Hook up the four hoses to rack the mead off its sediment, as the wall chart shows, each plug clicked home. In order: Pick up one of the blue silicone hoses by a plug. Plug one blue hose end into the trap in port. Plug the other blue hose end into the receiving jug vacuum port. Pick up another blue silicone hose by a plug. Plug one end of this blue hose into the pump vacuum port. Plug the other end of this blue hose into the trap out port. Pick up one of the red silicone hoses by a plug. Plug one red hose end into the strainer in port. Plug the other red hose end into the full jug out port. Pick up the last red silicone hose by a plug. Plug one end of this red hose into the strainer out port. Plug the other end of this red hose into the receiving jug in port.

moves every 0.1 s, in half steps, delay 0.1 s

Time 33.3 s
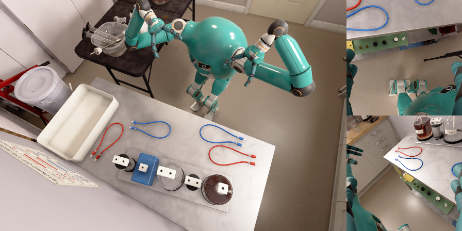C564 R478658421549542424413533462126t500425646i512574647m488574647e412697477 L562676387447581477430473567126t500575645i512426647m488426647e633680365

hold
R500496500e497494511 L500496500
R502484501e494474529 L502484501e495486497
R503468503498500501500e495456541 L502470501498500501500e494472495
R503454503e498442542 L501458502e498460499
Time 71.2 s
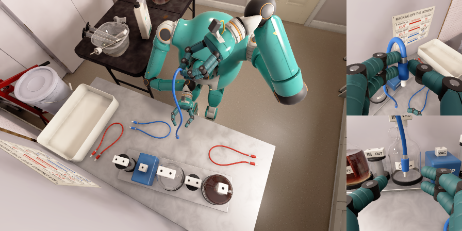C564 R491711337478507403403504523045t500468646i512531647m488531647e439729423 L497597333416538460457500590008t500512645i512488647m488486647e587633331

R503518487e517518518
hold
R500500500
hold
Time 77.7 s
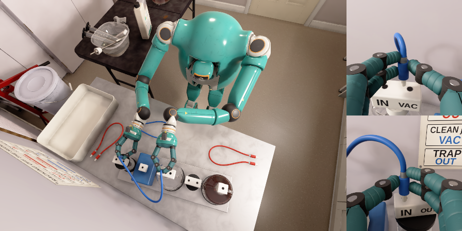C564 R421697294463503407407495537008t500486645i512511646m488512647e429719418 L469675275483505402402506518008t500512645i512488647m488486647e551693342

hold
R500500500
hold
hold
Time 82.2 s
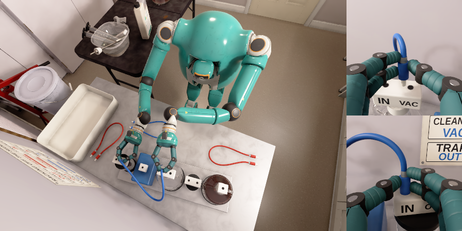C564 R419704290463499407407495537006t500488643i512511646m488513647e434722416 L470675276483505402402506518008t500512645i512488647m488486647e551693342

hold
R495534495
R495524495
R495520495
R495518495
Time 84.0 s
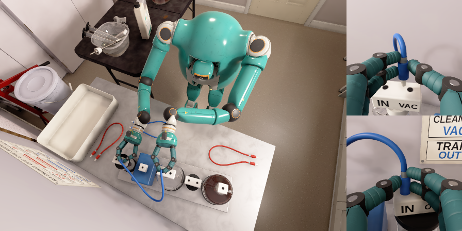C564 R419704290463503407407495537006t500489643i512511646m488513647e433721416 L470674275483505402402506518008t500512645i512488647m488486647e551693342

hold
L490496501501500502500
L482488503
L485492504501500502500
L494502502
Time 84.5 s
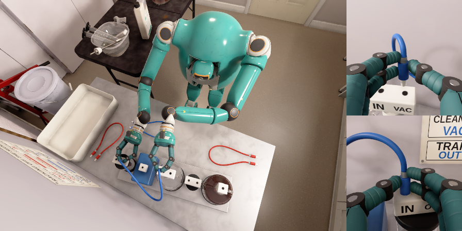C564 R419704290463503407407495537006t500489643i512511646m488513647e433721416 L467672276483505402402505518008t500512645i512488647m488486647e549692342

hold
hold
hold
hold
L499506496
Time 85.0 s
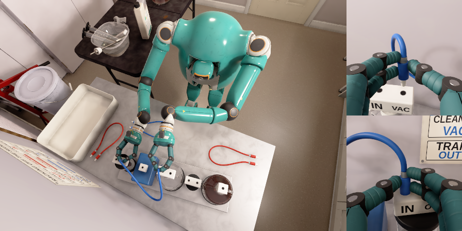C564 R419704290463503407407495537006t500489643i512511646m488513647e433721416 L467672276483505402402504518008t500512645i512488647m488486647e548691343

L497508497
hold
hold
hold
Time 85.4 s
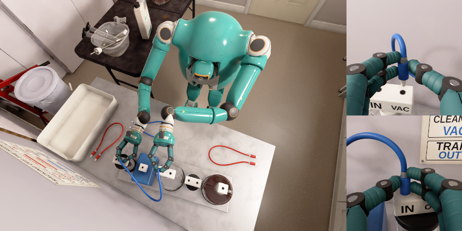C564 R419704290463503407407495537006t500489643i512511646m488513647e433721416 L467673276483505402402504518008t500512645i512488647m488486647e548692343

R499502498500500500500
hold
L499502498
hold
R500500500500500500500
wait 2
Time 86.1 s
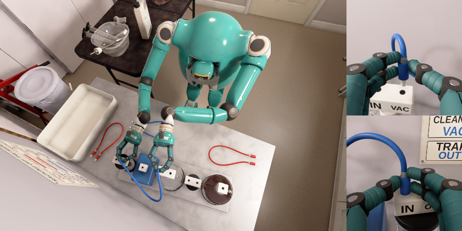C564 R419704290463502407407495537006t500489643i512511646m488513647e433722416 L467673275483505402402504518008t500512645i512488647m488486647e548692343

hold
R497502497502500499500t500539470 L503506503
R495502497t500532479i500473484m500471483 L503514505
R495502497t500512494i500491495m500489494 L503518503
Rt500494501i500506500m500504499 L500514500
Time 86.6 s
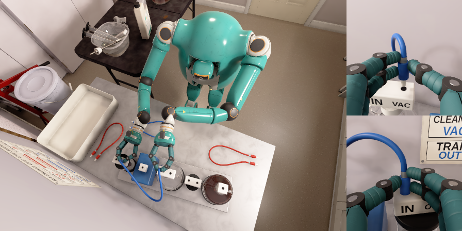C564 R419704290463502407407495537007t500488643i512511646m488513647e433721416 L467675276483505402402504518008t500512645i512488647m488486647e549693343

Rt500491502i500509501m500506500 L497510497
R498500499502502499500t500490502i500509501m500506500
R503500510502504499500t500491502 L499506496
R511498526500506500500t500497501i500502500m500502500 L501504496
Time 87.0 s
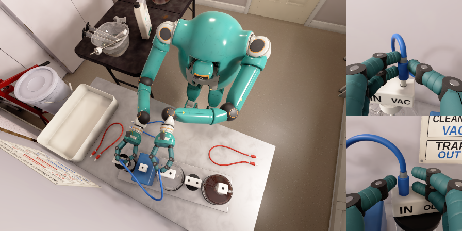C564 R419704289462503407407495538022t500480645i512519647m488519647e433721415 L467676276482505402402504518008t500512645i512488647m488486647e549694343

R517498539500512500500t500501500 L501506498
R523494546500518500500i500499500e527526516 L499508498
R520494544500518500500 L499508498
R516496537500512500500 L502508499e500510506
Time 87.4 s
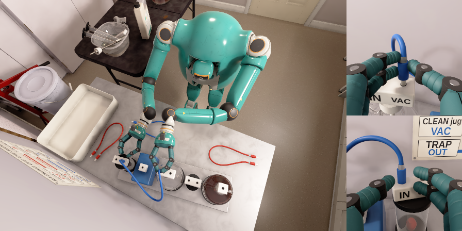C564 R423702299453503412412495547024t500479645i512520647m488520646e437726419 L467677276482505402402504518008t500512645i512488647m488486647e549694344

R508500521500506500500 L500510500e500512506
R502500506 L499508498
hold
hold
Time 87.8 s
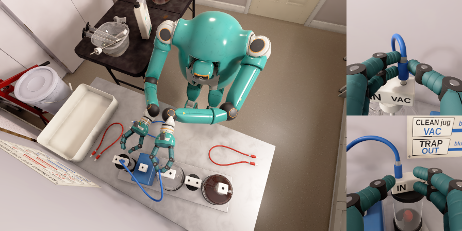C564 R424702303450503414414495550023t500479645i512520647m488520646e439728421 L467677276482505402402504518008t500512645i512488647m488486647e549695344

hold
hold
hold
R501500498
hold
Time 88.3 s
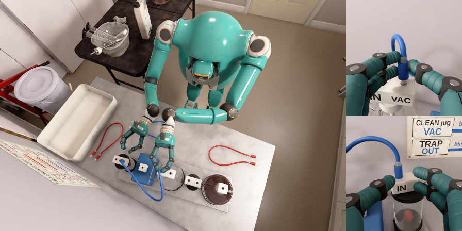C564 R424702303450503414414495550023t500479645i512520647m488520646e439728421 L467677276482505402402504518008t500512645i512488647m488486647e549695344

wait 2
L499510498t500469481i500526487m500527487
L499516498t500459468i500535479m500536479
R499500498 L499520498t500458467i500536478m500537478
L501526498
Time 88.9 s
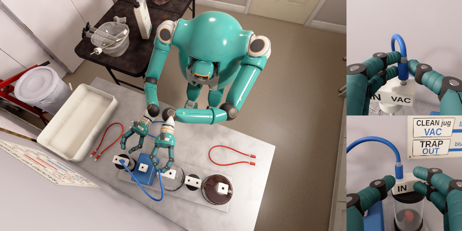C564 R424702303450503414414495550023t500479645i512520647m488520646e440728421 L467678276482504402402504518007t500512645i512488647m488487647e549695344

L501524498
L501530498
L501534496
L501538496
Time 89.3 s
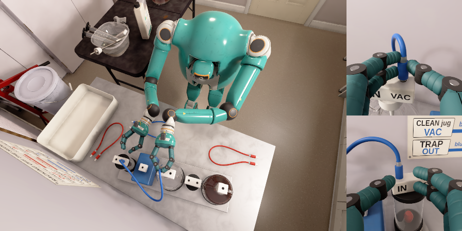C564 R424702303450503414414495550023t500479645i512520647m488520646e440728421 L467679276482503402402504518007t500511644i512488646m488486647e549697345

L501540496
L501540496505498497500
L500536494
L502540493
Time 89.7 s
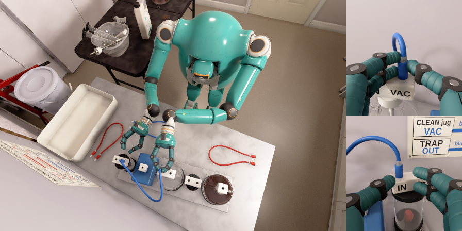C564 R424702303450503414414495550023t500479645i512520647m488520646e440728421 L467680276482502402402504518007t500511644i512488646m488486647e549697346

L502540493
hold
hold
L502530491
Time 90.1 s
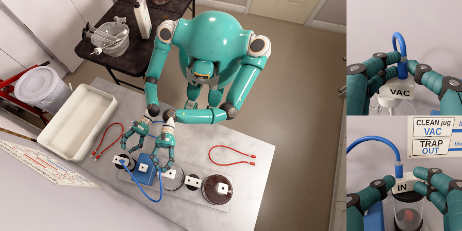C564 R424702303450503414414495550023t500479645i512520647m488520646e440728421 L467681277482501402402504518007t500511644i512488646m488486647e549698346

L502520491
L502516491
L502514491
L502514493
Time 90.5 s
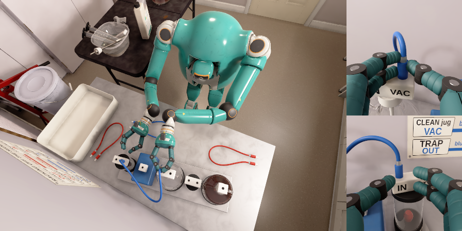C564 R424702303450503414414495550023t500479645i512520647m488520646e440729421 L467680276482503402402505518007t500511644i512488646m488486647e549698345

hold
hold
hold
hold
hold
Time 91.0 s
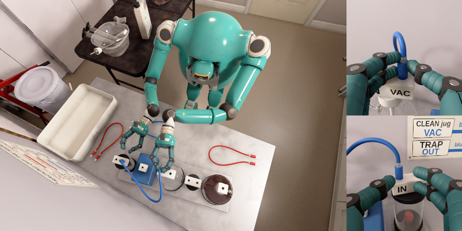C564 R424702302450503414414495550023t500479645i512520647m488520646e439728421 L467680276483503402402505518007t500511644i512488646m488486647e549697345

L502508493
L502502493
L503500495
hold
hold
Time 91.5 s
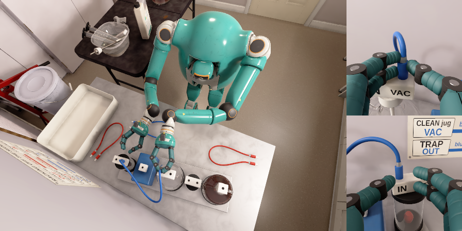C564 R424702302450503414414495550023t500479645i512520647m488520646e439728421 L467680276483504402402505517007t500511644i512488646m488486647e549697345

L499502498
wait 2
Rt500496500i500504500m500504500 L500504500i500535478
Rt500492500i500508500m500508500 Lt500469479i500526485m500528485
Rt500492500 L499504498t500490495i500508496m500510495
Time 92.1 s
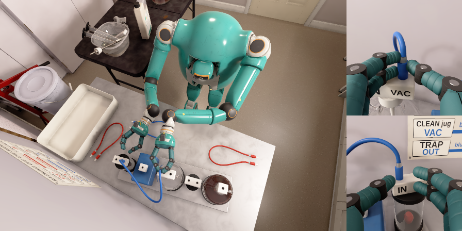C564 R424702302450503414414495550024t500479645i512520647m488520646e439728421 L467680276483504402402505517007t500511644i512488646m488486647e549697345

L498504499t500507501i500494500m500496499
Lt500510501i500492500m500494499
L500502500t500510502i500492501m500494500
L503502512t500508501
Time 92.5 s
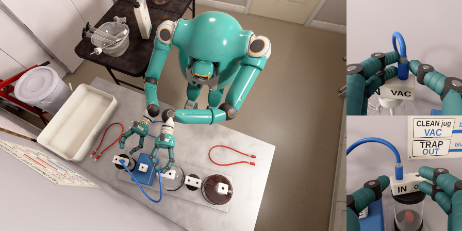C564 R424702302450503414414495550039t500471645i512527647m488528647e439728421 L467680276483504402402505517015t500516645i512485646m488484646e548697346

L503502528t500502500i500498500m500499500
L508500545t500499500e509514502
L513496555502502499500i500501500
L517490549505512495500
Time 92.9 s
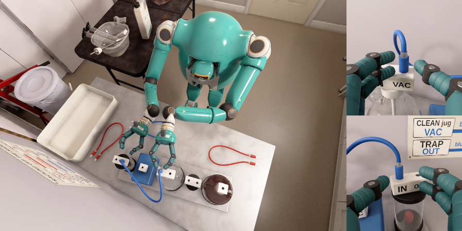C564 R424702302450503414414495550040t500471645i512528647m488528647e439728421 L468680281483505402402505517025t500522646i512480647m488480646e550699346

L524484537509520487500t500505500i500496500m500495500
L533484506512524482500t500508500i500492500m500492501
L540490479516524481500e562486467
L554496471521522480500m500495500e565480466
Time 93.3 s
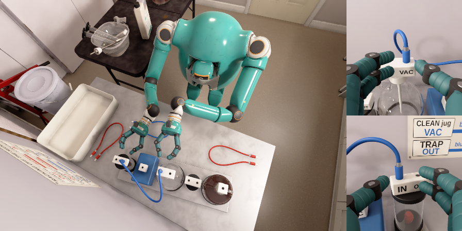C564 R424702302450503414414495550040t500471645i512528647m488528647e439728421 L473677289471512405405511530030t500524646i512477647m488477646e558702343

L568500476525516479500e565482470
L583506484527510478500e562486477
L591510492530506482500e559488482
L597512499531500485500e557488487
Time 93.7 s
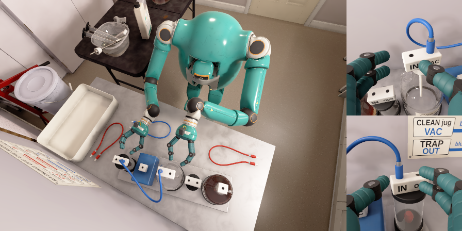C564 R424702302450503414414495550040t500471645i512528647m488528647e439728421 L490677284463537415413519546039t500529646i512472647m488472646e576697336

L601514506532496487500
L601512514532494489500
L599512521535490493500
L596510526534488495500e548484493
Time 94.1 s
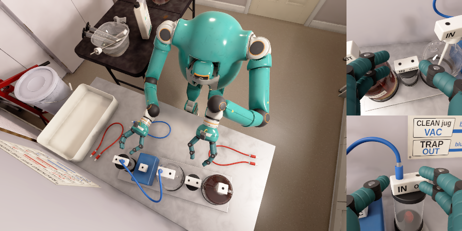C564 R424702302450503414414495550040t500471645i512528647m488528647e439728421 L510680285468557424414516548039t500529646i512472647m488472646e585697335

L591510531532488498500e568468490
L581508532529486499500e570462492
L567506532527488501500e561464496
L549506528521490503500e549472499
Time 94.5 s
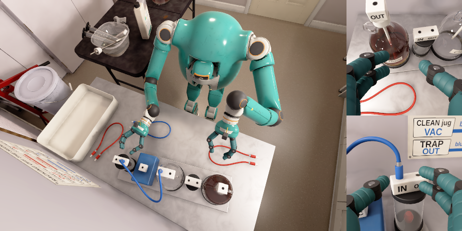C564 R424702302450503414414495550040t500471645i512528647m488528647e439728421 L530682292476574437410507543040t500529646i512472647m488472646e598691334

L535504524517492502500e540478502
L520504513e521486501
hold
hold
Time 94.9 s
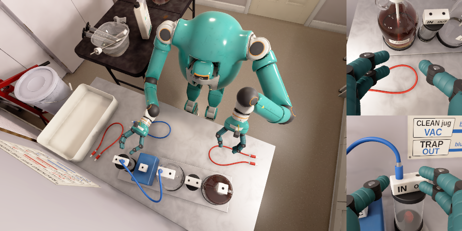C564 R424702302450503414414495550040t500471645i512528647m488528647e439728421 L539683297478581446407500538040t500529646i512472647m488472646e607686334

R499494498502500501500
R504478493509500502500
R510460485515496502500
R515444479522494504500e471450454
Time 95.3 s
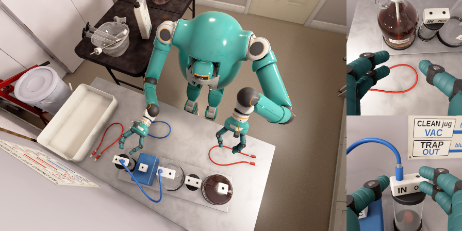C564 R424700302450505414414493550040t500471645i512528647m488528647e439727419 L539683297478581446407500538040t500529646i512472647m488472646e607687334

R514440482529492507500e466440449
R510448497531490506500e465442462
R502462516533490508500
R494468533534488510500
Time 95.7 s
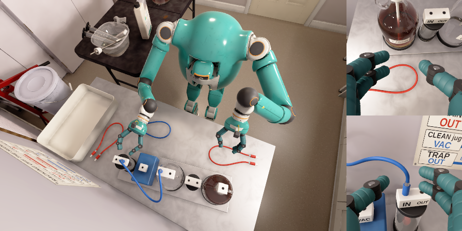C564 R427688299454522414412478541040t500471645i512528647m488528647e430713408 L539684297478581446407500538040t500529646i512472647m488472646e607686334

R491480544534488510500
R489486551534486510500
R487488553533484508500
R484490556531484508500e454464523
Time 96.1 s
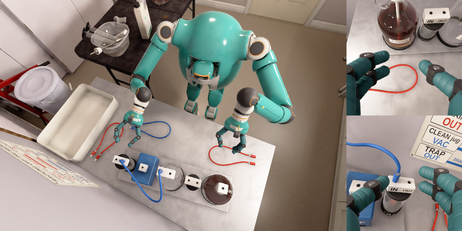C564 R425684309460541418411462524040t500471645i512528647m488528647e421705411 L539684297478581446407500538040t500529646i512472647m488472646e607687334

R483492560531482508500e453464527
R481496561531482508500e458466530
R481500559529480509500
R483506554529478509500
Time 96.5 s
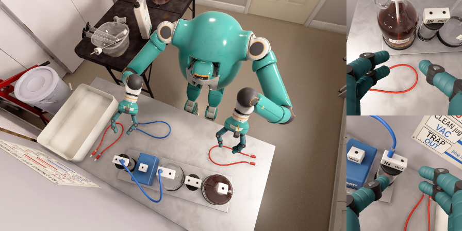C564 R422683321467555423412453505040t500471645i512528647m488528647e413699416 L539684297478581446407500538040t500529646i512472647m488472646e607687334

R484512548529478507500
R485516543529478507500
R484522540529478507500
R485526535526476505500
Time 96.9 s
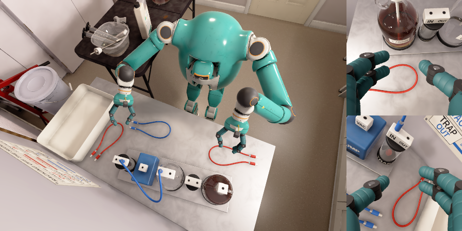C564 R418686333475569432416449480040t500471645i512528647m488528647e407694423 L539684297478581446407500538040t500529646i512472647m488472646e607687334

R488528532526476505500
R489534528526476505500e483480523
R490538523526474505500e479468528
R489540522526474503500e484474525
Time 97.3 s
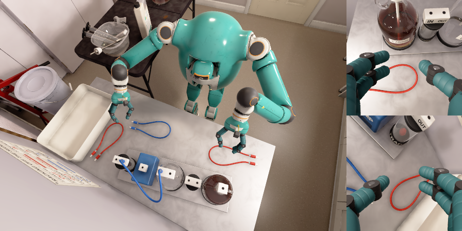C564 R415692340483581443425452455040t500471645i512528647m488528647e403691428 L539684297478581446407500538040t500529646i512472647m488472646e607687334

R491542519526474503500
R492550517526472503500
R492552515526472503500
R491550513523474502500
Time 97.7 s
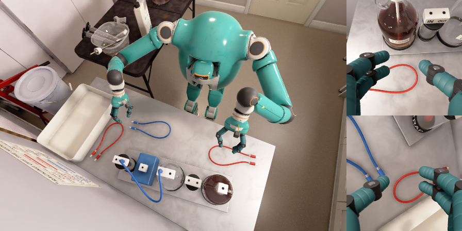C564 R413703345490590458438461432040t500471645i512528647m488528647e401687432 L539684297478581446407500538040t500529646i512472647m488472646e607687334

R493552512523474502500
R494554510526474503500e501494487
R497554503527474501500e499482482
R498556499527476501500e503488474
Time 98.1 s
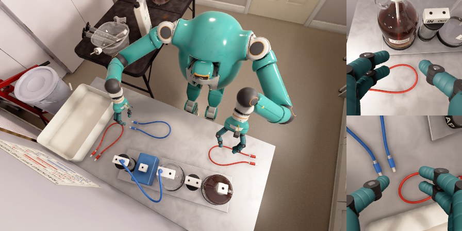C564 R412716348496597477457478413040t500471645i512528647m488528647e401686430 L539684297478581446407500538040t500529646i512472647m488472646e607687334

R499556496525478502500
R501556496523480500500
R500552494518482499500
R501550496514486498500
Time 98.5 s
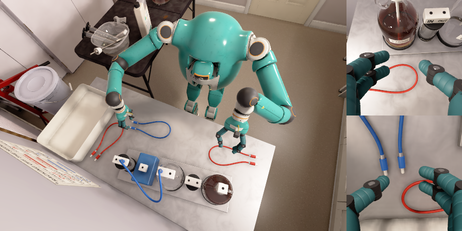C564 R411727348498600493471493405040t500471645i512528647m488528647e403686424 L539684297478581446407500538040t500529646i512472647m488472646e607687334

R501542498508490498500
R499524498503494497500
R500508500
hold
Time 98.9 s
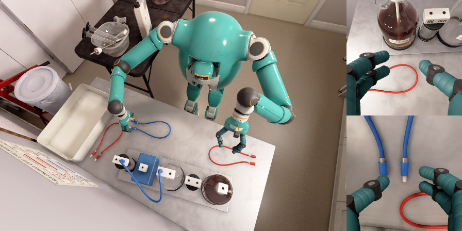C564 R411736348500600501479501402040t500471645i512528647m488528647e405689421 L539684297478581446407500538040t500529646i512472647m488472646e607687334

hold
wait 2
L500498500
R499500502 L501496502
hold
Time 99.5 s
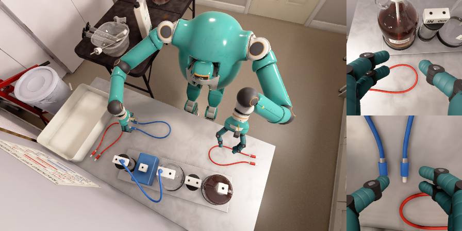C564 R411736348500600501479501402040t500471645i512528647m488528647e405689421 L539683297478581446407500538040t500529646i512472647m488472646e607687334

hold
hold
R503518497500504500500t500505500i500495500m500495500
R507534494498508499500
R507540496497508497500t500505500i500495500m500495500
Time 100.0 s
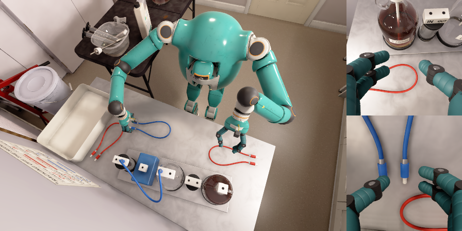C564 R412738348500600500477500403036t500473645i512526647m488526647e406690421 L539683298478581446407500538040t500529646i512472647m488472646e607686334

R503536497499506498500t500505499i500496499m500496499
R501530498t500518494i500486496m500486496
R500524500t500507498i500495499m500495499
Rt500497501i500502501m500502501
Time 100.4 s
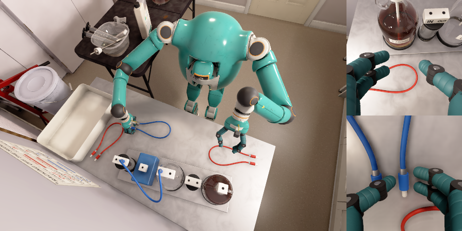C564 R412746347502600500473500404016t500484643i512517645m488517645e407694421 L539683297478581446407500538040t500529646i512472647m488472646e607686334

R500504500
Rt500492503
hold
hold
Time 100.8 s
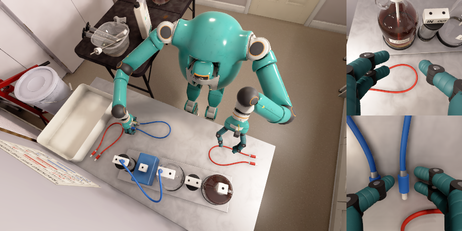C564 R412747347502600500473500404028t500477646i512522647m488522646e407694422 L539683297478581446407500538040t500529646i512472647m488472646e607686334

R500502500
R500506500
R500508500
R500506500t500505500i500496500m500496500
R500506500t500506500i500495500m500495500
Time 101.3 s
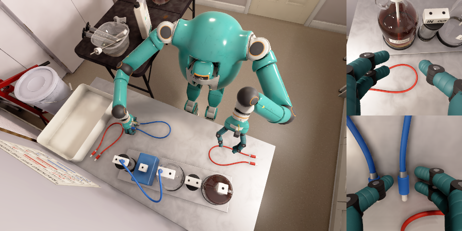C564 R412748347502600500473500404028t500477646i512522647m488522646e407695422 L539683298478581446407500538040t500529646i512472647m488472646e607686334

hold
Rt500506500i500495500m500495500
Rt500506500i500495500m500495500
Rt500506500i500495500m500495500
